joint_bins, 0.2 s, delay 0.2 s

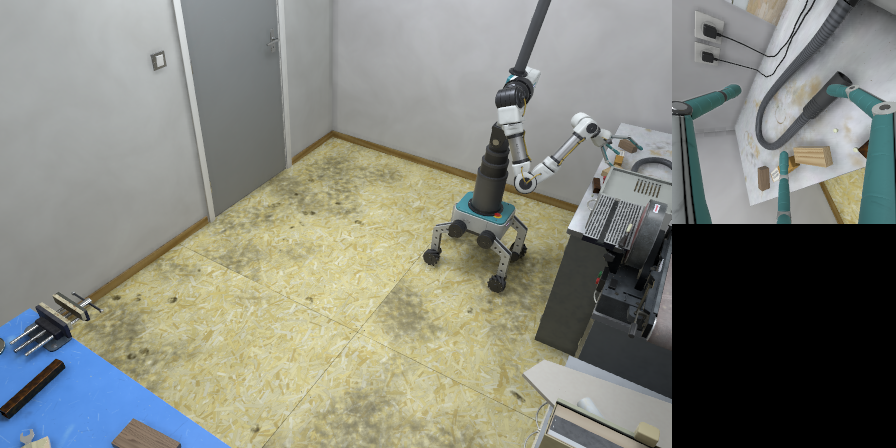R joints 32 17 -23 133 -158 88 28, 587 28 175, 74 38 -55, -59 -3 -81, 133, tips 0 -73 200, 63 36 199, -63 36 199. Torso joints 246. Base. Camera 691 -2522 1384, -45 66 -60, 82 57 1

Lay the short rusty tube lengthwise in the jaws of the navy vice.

153 132 111 114 150 150 143 193 128 128 128 128 128 128 128 128 128 129 128 128 128
